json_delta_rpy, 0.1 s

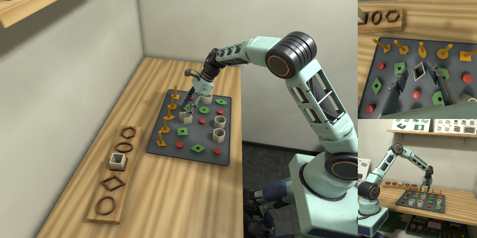R 561 -289 912, 41 18 -89, 38 -92 -1, 61. Base. Camera 454 461 1606, 13 -69 -71, -98 -20 1

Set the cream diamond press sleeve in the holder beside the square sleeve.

{"arm": {"position": {"x": -0.5, "y": -0.1, "z": -4.5}, "rotation": {"roll": 0.0, "pitch": 0.0, "yaw": 0.3}}}
